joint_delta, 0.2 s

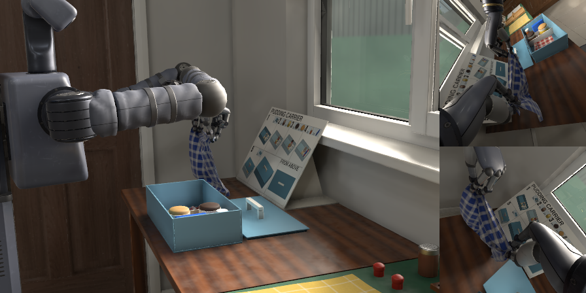R joints 93 6 -85 82 61 -75 58, 586 109 210, 1 0 -100, 93 36 1, 0, tips 14 37 125, 23 49 125, 7 48 126, -10 43 56, -22 42 51. L joints 75 40 -46 58 97 -99 -67, 616 300 209, 0 0 -100, -10 99 0, 0, tips 10 -38 122, 23 -44 123, 8 -51 128, -10 -43 56, -22 -42 51. Torso joints 613. Base. Camera -189 -1437 508, 45 87 -19, 89 -46 -3

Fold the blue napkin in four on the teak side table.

R499509492562491480549501t504531486i496485493m497485491r500500500l500500500 L449552519600521514539500t508482492i495510495m496518489r499501499l500500500 B500500500
